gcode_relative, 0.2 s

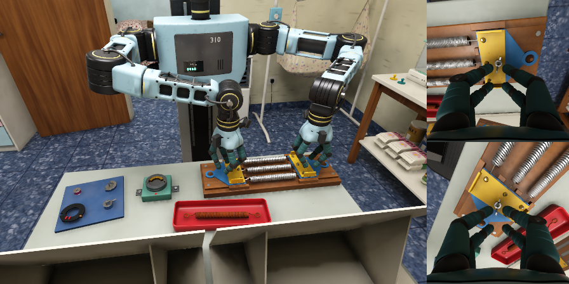R 430 10 53, 0 0 -100, 83 55 -1, 14, tips 19 -15 131, 19 15 131, -19 15 131, -19 -15 131. L 454 260 52, 0 0 -100, 15 99 0, 14, tips 18 15 131, 19 -15 131, -19 -15 131, -19 15 131. Base. Camera 997 -133 535, -81 15 -56, 19 98 -1

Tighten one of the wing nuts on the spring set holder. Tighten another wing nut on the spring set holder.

T1 G91 G1 X3.8 Y6.8 Z1.1 A0.0 B0.1 C25.8 S14.3
T2 G91 G1 X-2.5 Y7.9 Z0.9 A0.0 B0.1 C25.8 S13.2
T2 M100 (thumb) 1.1 0.1 -0.2
